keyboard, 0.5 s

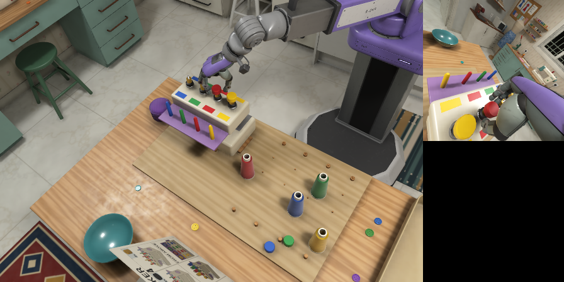R -73 783 757, 1 100 1, -100 1 7, 39, tips 15 21 122, 23 74 123, 6 74 123, -8 30 75, -17 31 66. Base. Camera 1037, -9 81 58, 99 11 0

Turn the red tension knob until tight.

> d1 f1 q57 x1 ring 0 0 1 little 0 1 3
